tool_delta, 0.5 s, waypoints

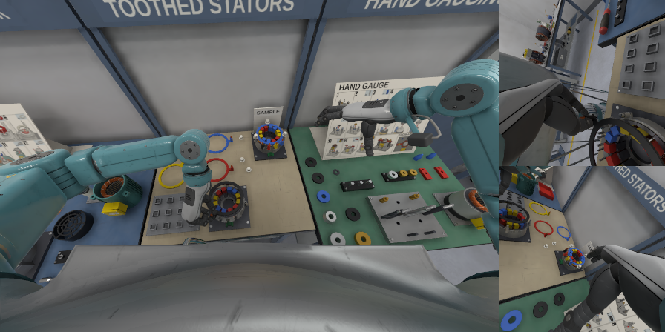R 254 356 300, 0 100 0, -71 0 70, 96, tips 15 -30 112, 21 123 113, 4 124 114. L -112 486 122, 35 93 -8, 42 -8 90, 1, tips 15 -34 124, 16 -55 125, 6 -45 63. Base. Camera 611, 0 86 51, 100 0 0

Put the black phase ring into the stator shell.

R500500500t500500500m500500500 L506502510500500500499t501487496i502513495m500501501 B500500500
